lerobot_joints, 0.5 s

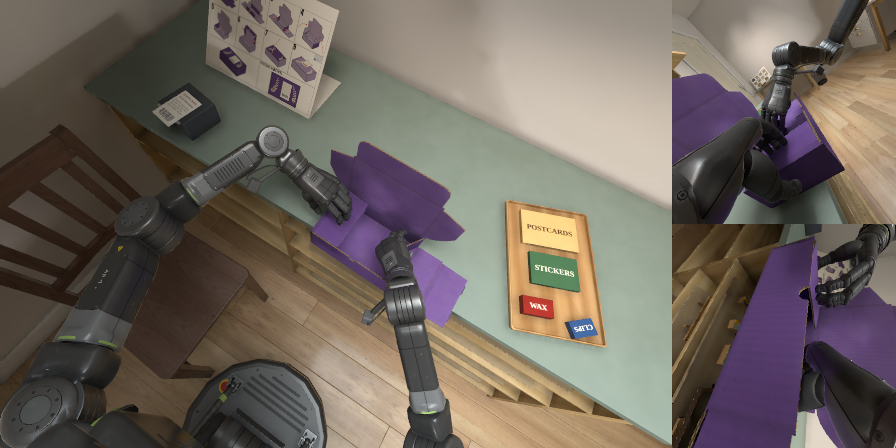R joints 61 24 -44 97 32 -65 -31, 652 -89 826, 62 -25 -75, 41 91 3, 0, tips 14 42 123, 22 55 125, 3 53 124, -12 66 121, -31 79 111. L joints 87 29 -66 54 125 -77 -73, 622 109 872, 0 -36 -93, 2 93 -36, 57, tips 15 -12 125, 21 -83 125, 4 -85 125, -12 -82 122, -27 -84 109. Torso joints 172. Base. Camera 319 -62 1602, 37 18 -91, 54 -84 5
{"right_j1.pos": 60.5, "right_j2.pos": 23.5, "right_j3.pos": -44.2, "right_j4.pos": 96.7, "right_j5.pos": 31.8, "right_j6.pos": -65.3, "right_j7.pos": -30.9, "right_grip.pos": 0, "right_thumb_x.pos": 13.6, "right_thumb_y.pos": 41.6, "right_thumb_z.pos": 122.8, "right_index_x.pos": 21.5, "right_index_y.pos": 55.3, "right_index_z.pos": 125.1, "right_middle_x.pos": 3.2, "right_middle_y.pos": 52.7, "right_middle_z.pos": 123.9, "right_ring_x.pos": -12.3, "right_ring_y.pos": 65.5, "right_ring_z.pos": 121.4, "right_little_x.pos": -30.7, "right_little_y.pos": 79.0, "right_little_z.pos": 111.2, "left_j1.pos": 87.5, "left_j2.pos": 29.1, "left_j3.pos": -65.5, "left_j4.pos": 53.9, "left_j5.pos": 124.7, "left_j6.pos": -77.2, "left_j7.pos": -72.7, "left_grip.pos": 59, "left_thumb_x.pos": 15.4, "left_thumb_y.pos": -12.3, "left_thumb_z.pos": 124.8, "left_index_x.pos": 20.7, "left_index_y.pos": -82.7, "left_index_z.pos": 125.4, "left_middle_x.pos": 3.6, "left_middle_y.pos": -85.3, "left_middle_z.pos": 125.4, "left_ring_x.pos": -12.3, "left_ring_y.pos": -82.2, "left_ring_z.pos": 121.6, "left_little_x.pos": -27.1, "left_little_y.pos": -83.6, "left_little_z.pos": 109.2, "t1.pos": 172.2, "forward.pos": 0.0, "left.pos": 0.0, "turn_left.pos": 0.0}

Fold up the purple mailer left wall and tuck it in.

{"right_j1.pos": 60.1, "right_j2.pos": 23.4, "right_j3.pos": -44.5, "right_j4.pos": 96.3, "right_j5.pos": 32.0, "right_j6.pos": -65.2, "right_j7.pos": -30.8, "right_grip.pos": 0, "right_thumb_x.pos": 19.5, "right_thumb_y.pos": 60.9, "right_thumb_z.pos": 113.9, "right_index_x.pos": 21.0, "right_index_y.pos": 49.2, "right_index_z.pos": 122.9, "right_middle_x.pos": 4.7, "right_middle_y.pos": 41.4, "right_middle_z.pos": 117.3, "right_ring_x.pos": -12.2, "right_ring_y.pos": 65.3, "right_ring_z.pos": 121.3, "right_little_x.pos": -30.6, "right_little_y.pos": 78.8, "right_little_z.pos": 111.4, "left_j1.pos": 87.1, "left_j2.pos": 28.8, "left_j3.pos": -66.2, "left_j4.pos": 55.2, "left_j5.pos": 123.5, "left_j6.pos": -76.5, "left_j7.pos": -71.8, "left_grip.pos": 33, "left_thumb_x.pos": 16.4, "left_thumb_y.pos": -31.3, "left_thumb_z.pos": 121.8, "left_index_x.pos": 20.6, "left_index_y.pos": -69.8, "left_index_z.pos": 124.4, "left_middle_x.pos": 4.3, "left_middle_y.pos": -77.6, "left_middle_z.pos": 124.3, "left_ring_x.pos": -12.3, "left_ring_y.pos": -80.2, "left_ring_z.pos": 121.6, "left_little_x.pos": -27.1, "left_little_y.pos": -81.9, "left_little_z.pos": 109.2, "t1.pos": 171.5, "forward.pos": -0.1, "left.pos": 0.0, "turn_left.pos": 0.0}
